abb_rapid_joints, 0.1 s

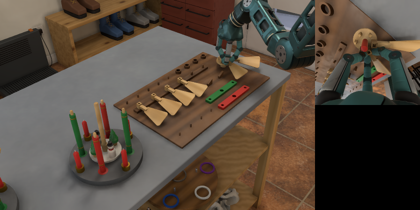R joints 17 21 87 28 -76 146, 543 -79 53, 0 9 -100, -94 -34 -3, 4, tips 0 -5 153, 17 10 151, -5 3 153. Torso joints 724. Base. Camera -298 685 690, 70 -38 -60, -51 -86 -5
MoveAbsJ [17.4,21.2,86.7,28.1,-76.3,145.5], vmax, fine, tool0;
g_MoveTo 4.5;
Set_thumb [0.0,-5.4,153.2];
Set_index [17.4,10.1,150.7];
Set_middle [-5.3,3.1,152.6];
Set_torso [724.5];
Set_base [0.0,0.0,0.0];

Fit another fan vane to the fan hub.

MoveAbsJ [19.1,23.1,83.3,33.0,-80.0,136.2], vmax, fine, tool0;
g_MoveTo 27.7;
Set_thumb [0.0,22.9,133.6];
Set_index [-11.9,-6.8,130.2];
Set_middle [26.7,-15.4,123.2];
